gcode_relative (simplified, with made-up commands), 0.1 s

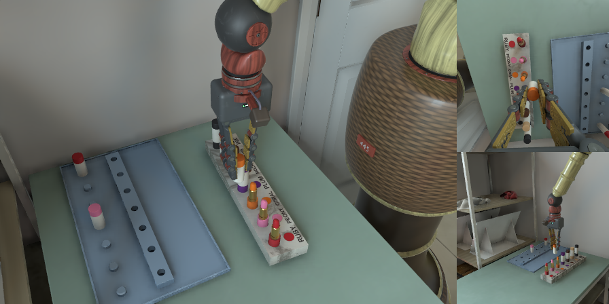R 540 25 930, 1 -1 -100, 100 -5 1, 21. Base. Camera 799 549 1480, -31 -68 -67, -91 42 0

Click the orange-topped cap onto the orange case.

G91 G1 X-6.7 Y3.4 Z-0.9 A0.0 B0.0 C0.0 S0.0
